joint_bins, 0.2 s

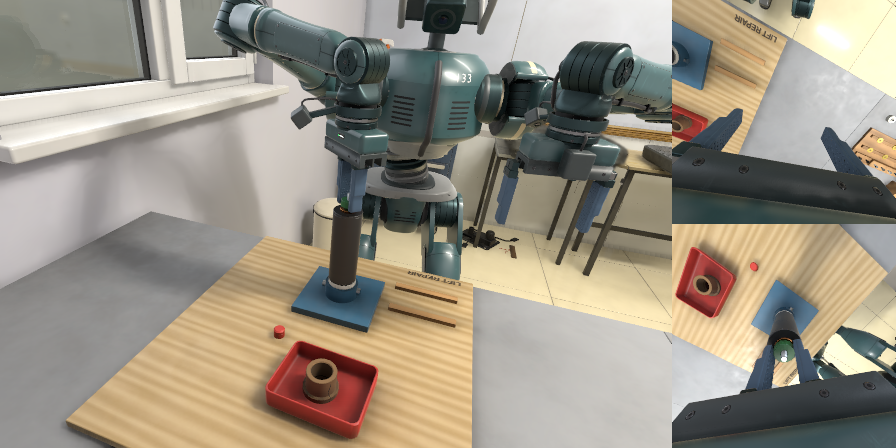R joints 119 34 -115 95 -67 81 110, 477 -160 215, 0 0 -100, -83 -55 0, 27. L joints 103 29 -91 84 -79 96 -125, 510 132 230, 0 0 -100, 0 100 0, 110. Torso joints 343. Base. Camera 1045 -143 456, -89 -5 -45, -10 99 7

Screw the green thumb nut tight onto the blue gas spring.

129 128 127 129 129 126 146 0 128 128 128 128 128 128 128 255 128 128 128 128
